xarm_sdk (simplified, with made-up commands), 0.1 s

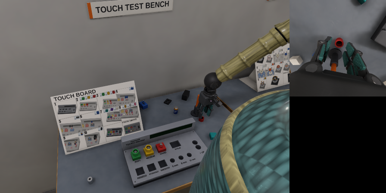R 593 -406 60, 7 -2 -100, 16 99 -1, 45. Base. Camera 48 269 799, 70 -37 -61, -48 -88 -1
arm.set_servo_cartesian([593.3, -406.2, 60.5, -179.7, 3.9, 170.8])
arm.set_gripper_position(339)
base.move(0.0, 0.0, 0.0)

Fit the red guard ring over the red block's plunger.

arm.set_servo_cartesian([591.3, -403.2, 52.0, -179.7, 3.9, 170.8])
base.move(-0.1, 0.0, 0.0)
